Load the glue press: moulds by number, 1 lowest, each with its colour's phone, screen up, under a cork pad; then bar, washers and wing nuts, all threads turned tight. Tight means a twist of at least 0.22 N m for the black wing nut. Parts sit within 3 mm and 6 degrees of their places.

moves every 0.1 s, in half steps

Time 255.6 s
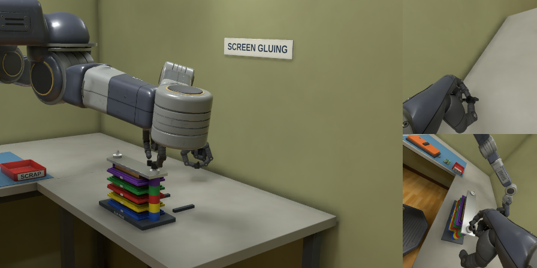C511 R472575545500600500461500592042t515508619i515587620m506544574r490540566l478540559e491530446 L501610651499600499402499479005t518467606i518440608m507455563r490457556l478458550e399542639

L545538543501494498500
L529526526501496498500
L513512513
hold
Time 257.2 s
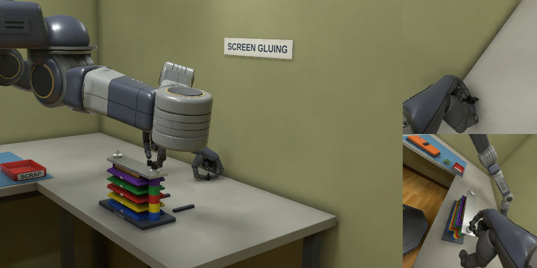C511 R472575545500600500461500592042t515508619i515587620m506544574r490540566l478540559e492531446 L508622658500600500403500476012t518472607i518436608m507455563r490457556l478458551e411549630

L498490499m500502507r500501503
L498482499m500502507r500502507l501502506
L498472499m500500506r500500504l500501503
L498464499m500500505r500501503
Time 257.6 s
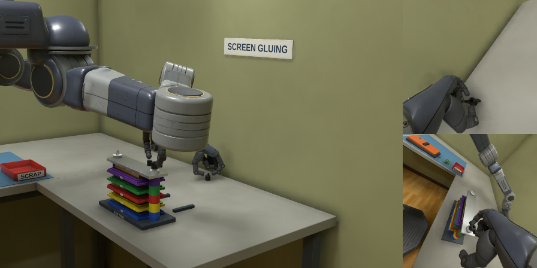C511 R472575545500600500461500592042t515508619i515587620m506544574r490540566l478540559e492531446 L509617657500600500403500476014t517473607i517433608m507456572r490459562l478460556e410547631

L498456499r500500502l500500502
L496458499r500500502
L496472499r500500502
L498488499r500500502l501500502
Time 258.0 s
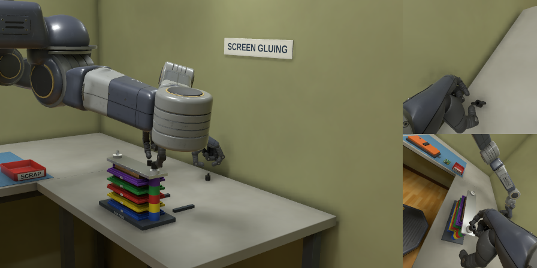C511 R472575545500600500461500592042t515508619i515587620m506544574r490540566l478540559e492531446 L508611658500600500403500476014t517473607i517433608m507457574r490459564l478460558e408544634

hold
Lr500501501
Lr500501501
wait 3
R498480500 L496510499
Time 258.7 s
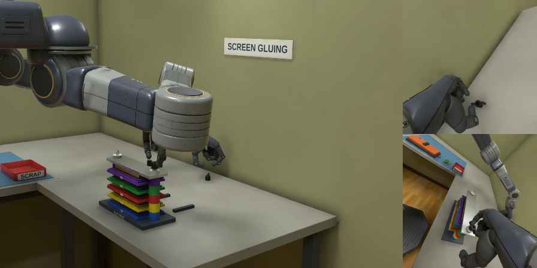C511 R472574545500600500461500592042t515508619i515587620m506544574r490540566l478540559e492531446 L508611658500600500403500476014t517473607i517433608m507457574r490460566l479460559e408544634

R498462499 L496520499
R498464499 L498520499
R498474500 L498512500
R498486500 L498504500
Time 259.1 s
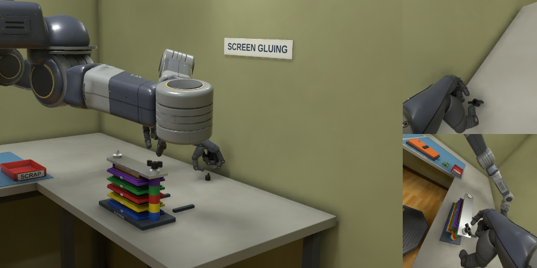C511 R472568545500600500461500592042t515508619i515587620m506544574r490540566l478540559e492528446 L508615658500600500403500476014t517473607i517433608m507457574r490460566l479460559e409546633

R498494499
hold
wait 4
L496498499
hold
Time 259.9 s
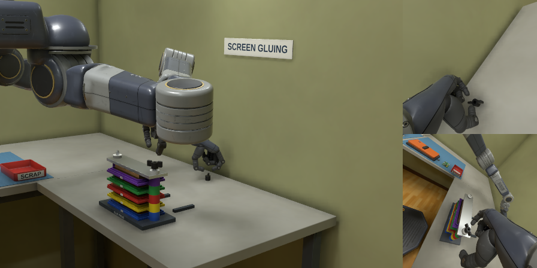C511 R472567545500600500461500592042t515508619i515587620m506544574r490540566l478540559e492528446 L508615658500600500403500476014t517473607i517433608m507457574r490460566l479460559e409546633

hold
L498508499500490500500
L498518499500482500500
L498526499500484500500
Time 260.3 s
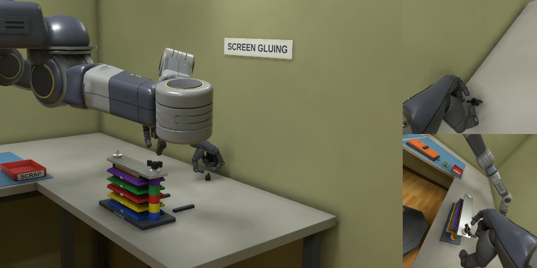C511 R472567545500600500461500592042t515508619i515587620m506544574r490540566l478540559e492528446 L508617658500600500405500470014t517473607i517433608m507457574r490460566l479460559e409546633

L498530499500490500500t500496500i500504500
L498522499t501495500i501505500
L498508499i501505500
L498502499t500497500i501505500
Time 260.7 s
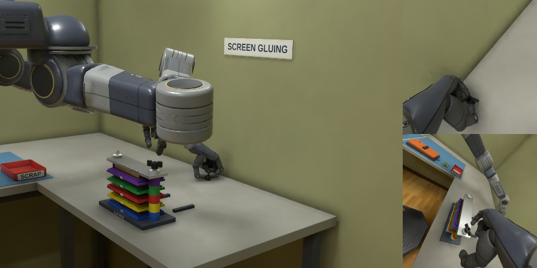C511 R472567545500600500461500592042t515508619i515587620m506544574r490540566l478540559e492528446 L508622658500600500406500465007t518469607i518437608m507457574r490460566l479460559e411548631

Li501505500
Lt500501500i500501500
Lt500500498i500503498m500500499r500500499
Lt501495497i501506496m500500497r500500497l500500498
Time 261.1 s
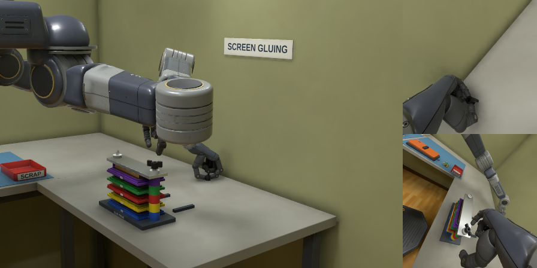C511 R472567545500600500461500592042t515508619i515587620m506544574r490540566l478540559e492528446 L508622658500600500406500465006t518469607i518440608m507457574r490460566l479460559e411548630

L496498499t501492496i501508495
L496492499m500500497r500500497l501500497
L496486499t501491496i502509496m500500497r500500497e501488506
L498480499m500500497r500500497l501499498
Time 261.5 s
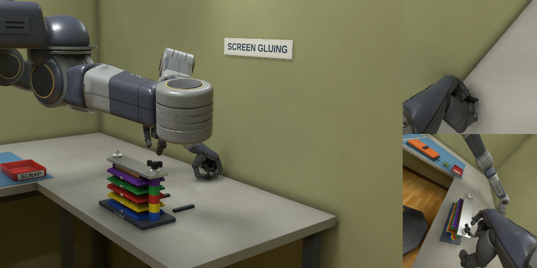C511 R472567545500600500461500592042t515508619i515587620m506544574r490540566l478540559e492528446 L508621657500600500406500466004t518467606i518440607m507457570r490460562l479460556e410547631

L498474500m500500497r500500497l500500498
L498470499m500500497r500500497l500500498
L498470499
L498480499t500492496i501510495m500500497r500499497l500499498
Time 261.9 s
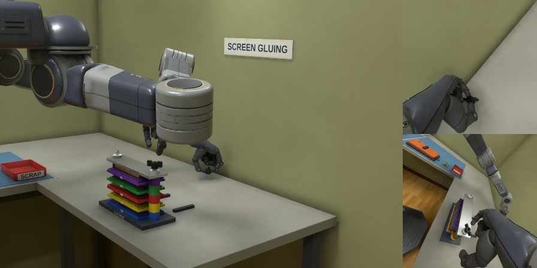C511 R472567545500600500461500592042t515508619i515587620m506544574r490540566l478540559e492528446 L508615657500600500406500466004t519467606i519440608m507456566r490460559l479460554e409544633

hold
L498496499
Lm500499498r499499499l500499498
hold
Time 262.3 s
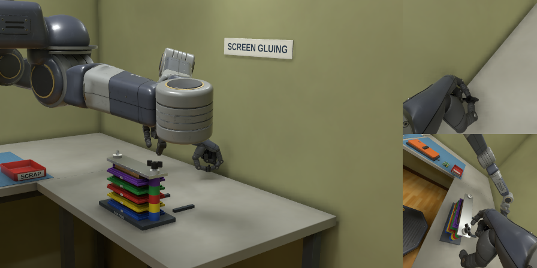C511 R472567545500600500461500592042t515508619i515587620m506544574r490540566l478540559e492528446 L508614658500600500406500465004t518467606i519440608m507456564r490459557l479459552e409544634

hold
L483488488500504500500r500498499
L468474471500510500500
L450460456500516500500e442478541
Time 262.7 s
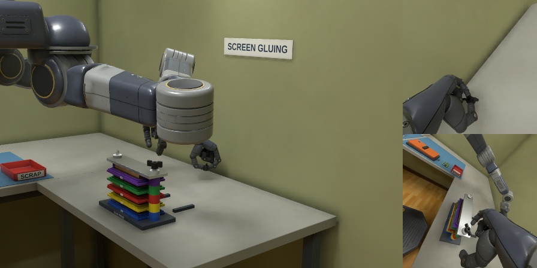C511 R472567545500600500461500592042t515508619i515587620m506544574r490540566l478540559e492528446 L505612655500600500405500469004t518467606i519440608m507455563r490457556l478458551e404543637

L437450443500520500500
L429446437500522500500
L429446435500522500500
L431444434498524500500e438474523
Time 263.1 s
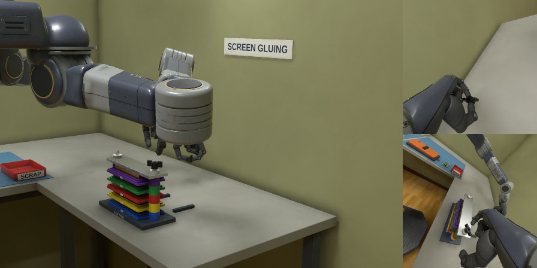C511 R472567545500600500461500592042t515508619i515587620m506544574r490540566l478540559e492528446 L491601642501600501401501484004t518467606i519440608m507455563r490457556l478458551e388538645

L433442436499524502500e443472518
L433442436499524502500e450470514
L433440436498526500500e449474510
L431440436498526500500e450474508
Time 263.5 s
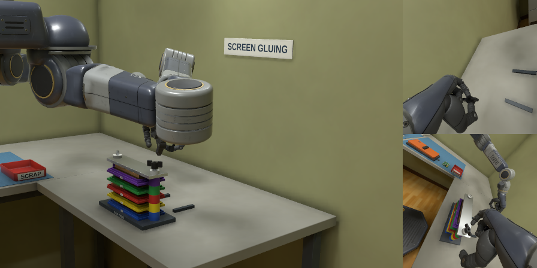C511 R472567545500600500461500592042t515508619i515587620m506544574r490540566l478540559e492528446 L477588628500600500400500502004t518467606i519440608m507455563r490457556l478458551e375531649

L431442436500524500500e454474505
L431448434500524502500e456474504
Re503494503 L430452432499524502500e457478500
L428458431498524500500e454482499
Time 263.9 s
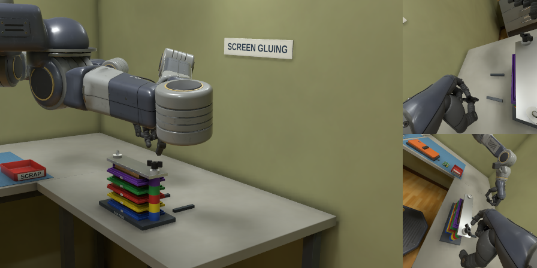C511 R472567545500600500461500592042t515508619i515587620m506544574r490540566l478540559e493528446 L462577614500600501402500520004t518467606i519440608m507455563r490457556l478458551e364526649

L425464430498524500500e460488495
L428480431499524502500e464496496
L436492439500524500500e466500496
L452510456498524500500
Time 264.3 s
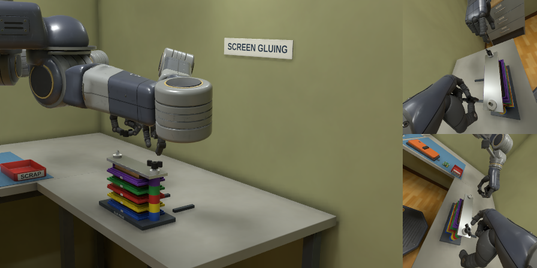C511 R472567545500600500461500592042t515508619i515587620m506544574r490540566l478540559e493528446 L447573599500600501407500537004t518467606i519440608m507455563r490457556l478458551e355524648

L471522472498520500500
L484530485500512500500
L494528493
L498518499
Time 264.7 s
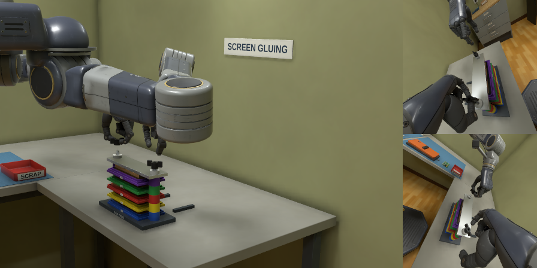C511 R472567545500600500461500592042t515508619i515587620m506544574r490540566l478540559e493528446 L443578596500600500411500546004t518467606i519440608m507455563r490457556l478458551e353529648

hold
hold
hold
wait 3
L500508500
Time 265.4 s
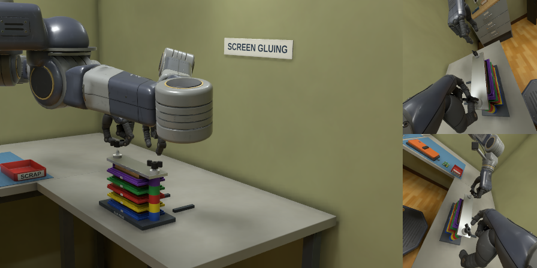C511 R472567545500600500461500592042t515508619i515587620m506544574r490540566l478540559e493528446 L443579596500600500411500546004t518467606i519440608m507455563r490457556l478458551e353529648

L500516498t500493497i501510494
L500516498
L498514499
L498512499
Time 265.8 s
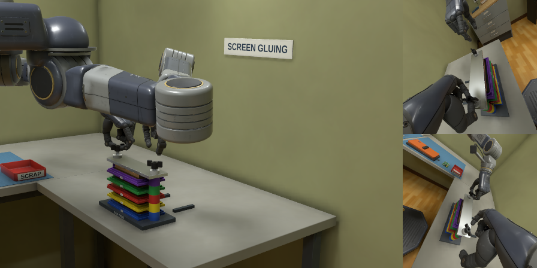C511 R472567545500600500461500592042t515508619i515587620m506544574r490540566l478540559e493528446 L443583596500600500411500546004t518467606i518440608m507455563r490457556l478458551e353531647

L498510500500506500500
L500506498500534500500
L500502498500562502500
L500502498500578502500
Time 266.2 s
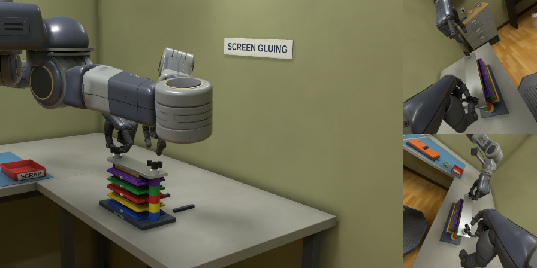C511 R472567545500600500461500592042t515508619i515587620m506544574r490540566l478540559e493528446 L443584595500600500424500565005t519467606i518440607m507455563r490457556l478458551e356533648

L498502499500580500500e554514503
L498500499500554500500
L496500499500522500500
hold
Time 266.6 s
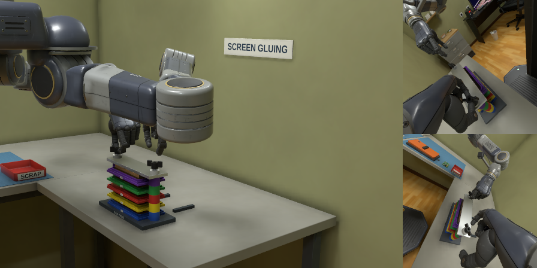C511 R472567545500600500461500592042t515508619i515587620m506544574r490540566l478540559e493527446 L444584595500600500455500589005t519467606i518440607m507455563r490457556l478458551e363535648

hold
Lt500494497i502508496
L496498501t500498499i501503499
L496494501t500501500i500499500
L496488501t500502500i499498499
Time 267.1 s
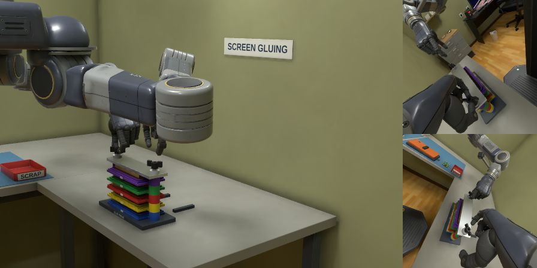C511 R472567545500600500461500592042t515508619i515587620m506544574r490540566l478540559e493528446 L444584595500600500455500589005t519468606i518439608m507455563r490457556l478458551e363535648

L493482504500494500500t500504501i499497499
L490480509500486500500t500505500i500497499
L488484511500482500500t499510501i499489500m500501505r500501502l500501501
L487488513500482500500t497515503i497480503m500501506r500502506l500502505
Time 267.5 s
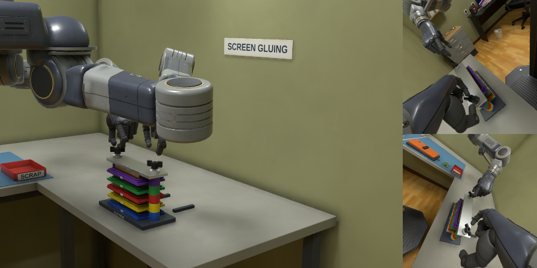C511 R472567545500600500461500592042t515508619i515587620m506544574r490540566l478540559e493527446 L442580597500600500448500585014t519474607i518434607m507456564r490457556l478458551e360533648

L489490513500482500500t495517511i497478512m500499507r500501504l500502504
L490492511500484500500t496513510i498487511m500500506r500501503l501501506e475490498
L490492511500484500500m500500505r500502504e477488497
L488492509500484500500l501500504e470492497
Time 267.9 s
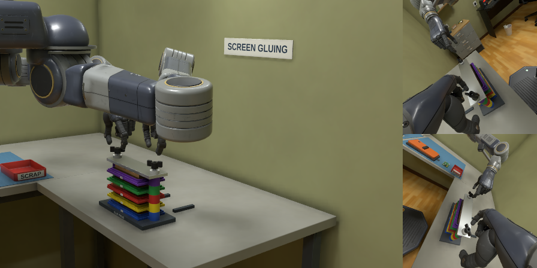C511 R472567545500600500461500592042t515508619i515587620m506544574r490540566l478540559e493527446 L440578600500600500437500578042t514491617i514413619m507456572r490459562l479461557e354531647

L488490509500482500500t499501501l500500502e472490496
L489490513500482500500t501501501m499500501r500500502
L489492513500484500500
L489492513500484500500i500503500m500500501r500499501
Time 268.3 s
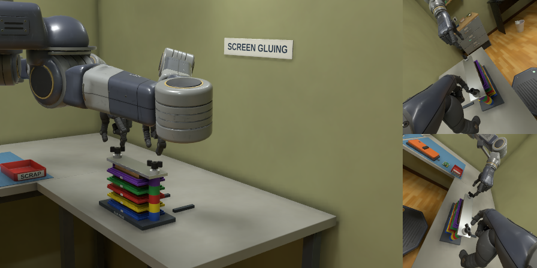C511 R472567545500600500461500592042t515508619i515587620m506544574r490540566l478540559e493528446 L438576602500600500428500569044t515492619i515411620m506456574r490461565l478461559e348529646

L489492513500482500500i500504500r500499501
L490492511500484500500i500501500
L493494506500490500500
hold
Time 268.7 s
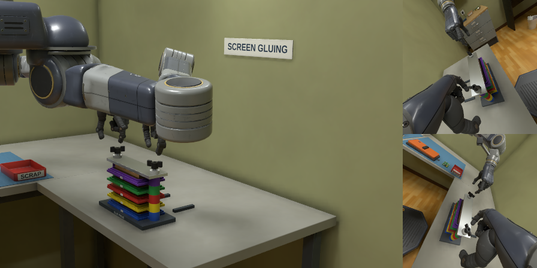C511 R472567545500600500461500592042t515508619i515587620m506544574r490540566l478540559e493527446 L436575604500600500421500561043t515493619i515414620m506456574r490460566l478461559e344528645

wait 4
L500500498
hold
hold
hold
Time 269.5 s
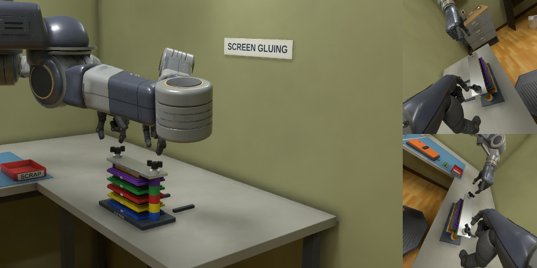C511 R472567545500600500461500592042t515508619i515587620m506544574r490540566l478540559e493527446 L436575604499600500420500561043t515493619i515414620m506456574r490460566l478461559e344528645

R498496500 L498496499
R498494500 L498494499
R498492499 L498492499
L498494499
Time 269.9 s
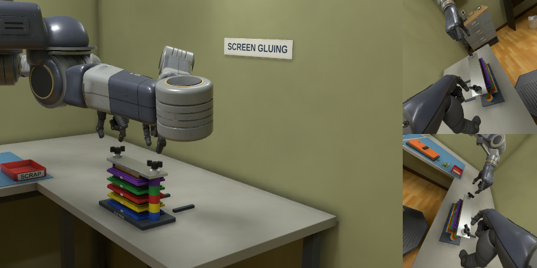C511 R472566545500600500461500592042t515508619i515587620m506544574r490540566l478540559e493527446 L436574604499600500420500561043t515493619i515414620m506456574r490460566l478461559e344528645

R498502499
R498508499 L498500500
R498512499
R500514498 L498502500
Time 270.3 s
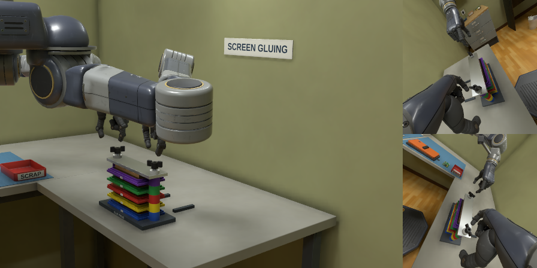C511 R472568545500600500461500592042t515508619i515587620m506544574r490540566l478540559e493528446 L436574604499600500420500561043t515493619i515414620m506456574r490460566l478461559e344528645

R500514498
R498512499 L498502499
R497512497
R499514496 L498502499
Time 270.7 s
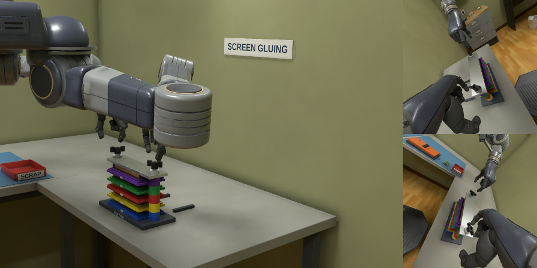C511 R472571545500600500461500592042t515508619i515587620m506544574r490540566l478540559e492530446 L436575605499600500420500561043t515493619i515414620m506456574r490460566l478461559e343528645

R498514499
R498512500 L498502500
R498512499
R498512499
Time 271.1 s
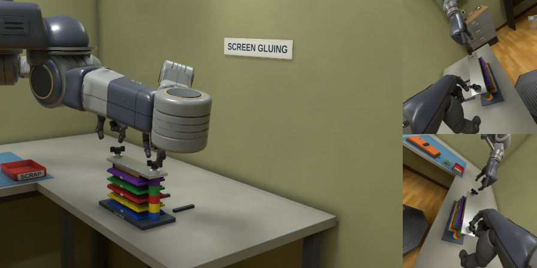C511 R472574545500600500461500592042t515508619i515587620m506544574r490540566l478540559e492532446 L436575605499600500420500561043t515493619i515414620m506456574r490460566l478461559e343529645

L498500499
R500502498
hold
hold
hold
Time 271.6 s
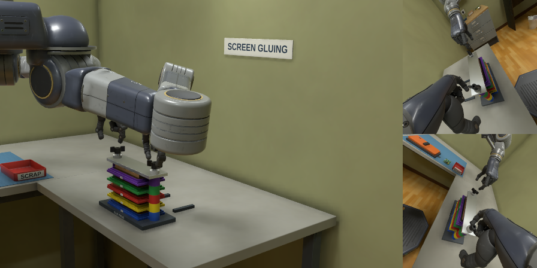C511 R472575545500600500461500592042t515508619i515587620m506544574r490540566l478540559e491532445 L436575605499600500420500561043t515493619i515414620m506456574r490460566l478461559e343529645

R498508499e500496502 L498508499
R498516499 L498516499501500498500
R500518498 L498516499
R498514500 L500514498
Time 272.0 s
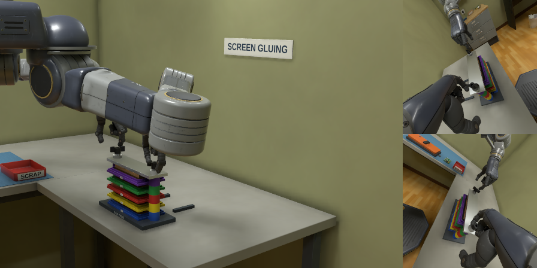C511 R472578545500600500461500592042t515508619i515587620m506544574r490540566l478540559e491533445 L436578605500600500420500561043t515493619i515414620m506456574r490460566l478461559e342530644

R495508512500498498500 L510508491500498500500e516494506
R492502525500496500500 L521502485500496500500
R499498529500496500500 L517500477500496500500
R511498528500496500500 L509500469500496500500i500497500
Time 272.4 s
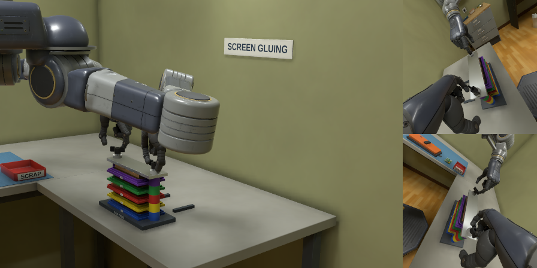C511 R472579550500600500459500591041t515508619i515585620m506544574r490540566l478540559e495533450 L439579601500600500419500558041t515493619i515416619m506456574r490460566l478461559e347529646

R524500521500494500500 L494500466500494500500i501496500
R530500513502494500500 L484498467
R531498501502496500500i499503500 L474498476500496500500i501496500
R530498489500496498500i499501499e497498495 L467500483500496500500
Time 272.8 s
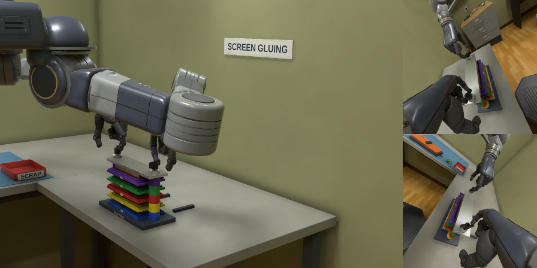C511 R478579552500600500455500589043t515508619i515589620m506544574r490540566l478540559e496535453 L436579596500600500417500555044t515493619i514411619m506456574r490460566l478461559e346528646

R523500478500496498500e490498486 L466500496500496500500i501500500
R516500472500496500500e486498477 L467500508500496500500i501502500
R504500466500496500500i500496500e482502476 L474500521500496500500i501504500
R492500467500494500500i500495500 L484498528500496502500i501506500
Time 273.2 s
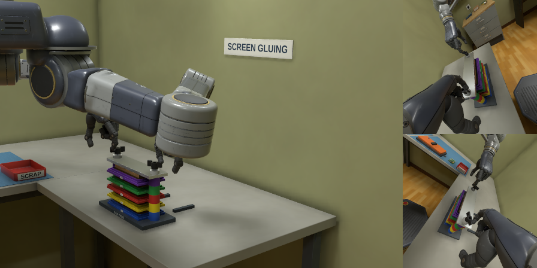C511 R481579546500600500452500588044t515508619i514591619m506544574r490540566l478540559e493534449 L430579598500600500415501553046t515493619i516408619m506456574r490460566l478461559e337529642

R479500474500494500500i501493501 L499498531500496502500i501507500
R471500482498494500500 L509500531502494500500i500508500e504492501
R466500494498494500500i502495501 L521500526502494500500i499506500
R465500506500494500500i502498500 L529500518502494500500
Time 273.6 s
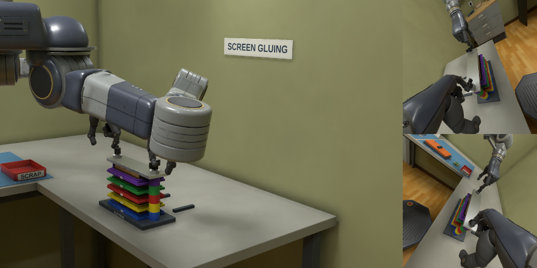C511 R476579544500600500449500586040t515508619i514582620m506544574r490540566l478540559e491535446 L432579603500600500413500550041t515493619i517418619m506456574r490460566l478461559e337528642

R472500519500494500500 L532500505500494500500i498500500
R480500527498494500500i501503500e526490533 L531502493500494500500i497497500
R493500532500494500500 L526500479500494500500i497494501
R504502532500494500500i500506500 L517500469500494500500i497493501
